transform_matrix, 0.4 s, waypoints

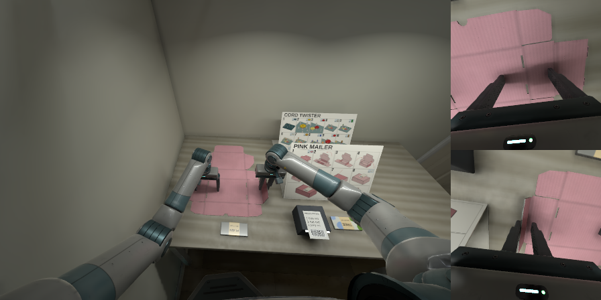R 550 -246 48, 0 3 -100, 14 99 3, 27. L 590 52 15, 0 0 -100, 14 99 0, 110. Base. Camera 126 -8 807, 68 -6 -73, -9 -100 0
right matrix: -0.991 0.137 0.004 0.550 0.137 0.990 0.032 -0.246 0.000 0.032 -0.999 0.048; gripper: 0.027
left matrix: -0.990 0.140 0.000 0.590 0.140 0.990 -0.001 0.052 0.000 0.000 -1.000 0.015; gripper: 0.110
base: 0.000 0.000 0.000

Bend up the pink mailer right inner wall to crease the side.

right matrix: -0.991 0.137 -0.005 0.555 0.137 0.990 -0.009 -0.223 0.004 -0.010 -1.000 0.090; gripper: 0.000
left matrix: -0.990 0.138 0.001 0.589 0.138 0.990 0.004 0.052 0.000 0.004 -1.000 -0.009
